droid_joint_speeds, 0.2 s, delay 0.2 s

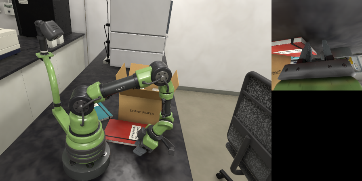R joints 32 62 109 -154 -44 14, 191 -88 860, -32 38 -87, -75 -66 -1, 33. Camera -195 -460 1416, 59 65 -47, 76 -64 8

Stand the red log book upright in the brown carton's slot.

[0.01, -0.11, 0.06, 0.01, -0.06, 0.01, 0.64]
